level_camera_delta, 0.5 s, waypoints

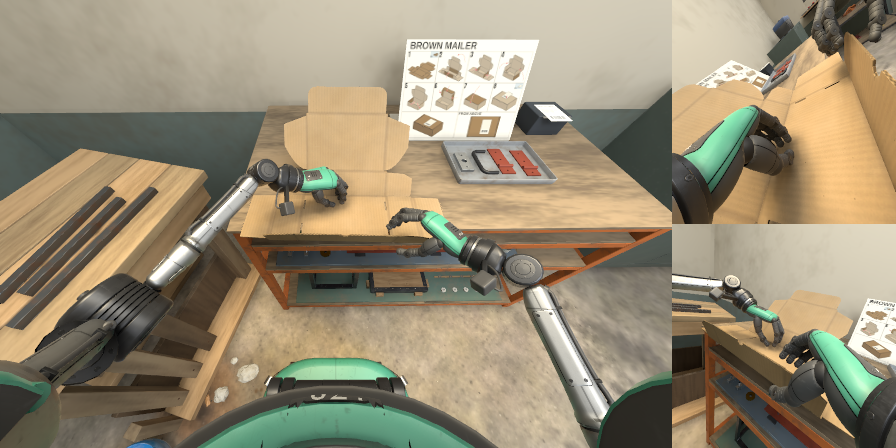R 140 430 275, -64 74 22, -30 -50 81, 46, tips 15 16 125, 21 77 125, 4 77 125, -12 77 122, -27 79 109. L -1 474 424, 32 94 14, -88 35 -33, 11, tips 15 -35 123, 21 -61 125, 4 -61 125, -13 -62 122, -27 -63 109. Base. Head 0 46. Camera 495, 0 81 59, 100 0 0

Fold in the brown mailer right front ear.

R550522520448536494501t500500500i500499500m500499500r500499500l500500500 L497518496498500501533t505533503i500500500m500501500r500500500l500500500 B500500500 E501500
